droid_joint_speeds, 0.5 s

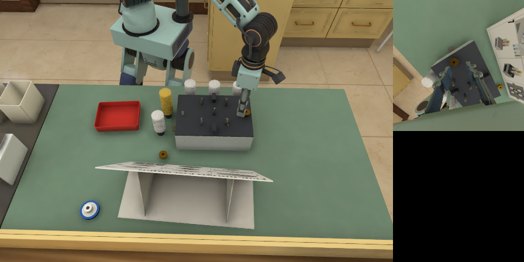R joints -51 37 22 87 -16 59 162, 254 502 160, 0 0 -100, 100 9 0, 44. Torso joints 349. Camera 838 583 858, -51 -22 -83, -39 92 0

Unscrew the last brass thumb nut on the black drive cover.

[-0.23, 0.02, -0.27, -0.03, 0.16, -0.05, 0.08, 0.68, 0.003]
